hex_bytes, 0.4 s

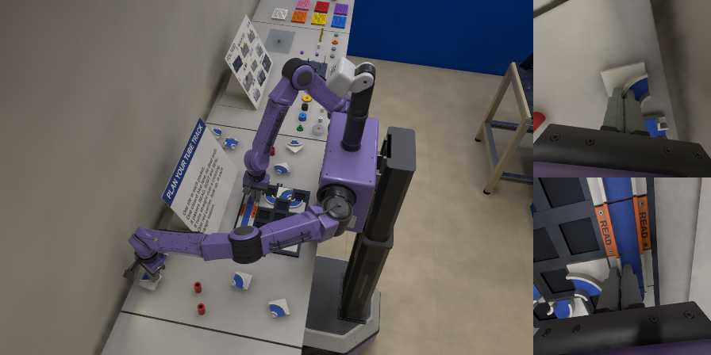R 0 1391 1202, 0 100 0, -98 0 20, 7. L -340 1397 846, 0 100 0, -74 0 68, 6. Base. Camera 1425, 2 73 69, 100 -3 0

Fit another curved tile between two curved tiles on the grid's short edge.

7FF7F8788800800800D7580380178E800800800FFF800800800
